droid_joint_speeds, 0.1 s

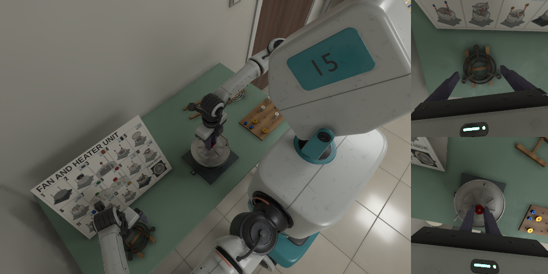R joints 98 8 -100 97 -83 80 83, 390 28 948, 0 0 -100, 8 -100 0, 25. L joints 107 90 -123 107 -95 74 28, 352 480 871, 0 0 -100, 17 -99 0, 125. Torso joints 393. Camera 59 388 1809, 37 -37 -85, -71 -71 0

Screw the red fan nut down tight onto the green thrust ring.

[0.00, 0.00, 0.00, 0.00, 0.00, 0.00, 0.00, 0.69, 0.00, 0.00, 0.00, 0.00, 0.00, 0.00, 0.00, 0.02, 0.000]
